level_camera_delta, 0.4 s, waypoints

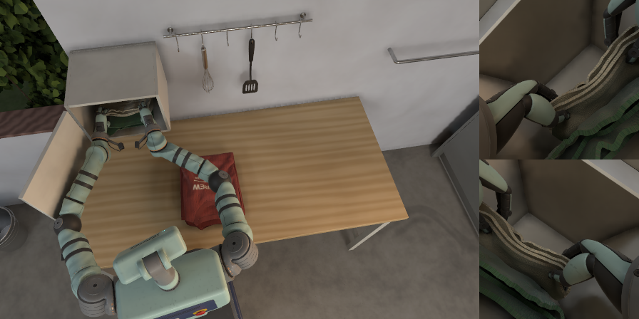R -413 1148 844, -40 47 78, -8 -87 49, 5, tips 14 31 104, 17 49 106, 4 48 105. L -551 1148 822, -3 49 87, 7 87 -48, 5, tips 14 -31 104, 18 -48 105, 2 -49 105. Base. Camera 2335, 0 89 46, 100 0 0

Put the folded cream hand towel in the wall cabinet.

R500505492497500499495t504535480i499475487m500488493 L501505492496500499495t504466481i498523487m502511494 B500500500
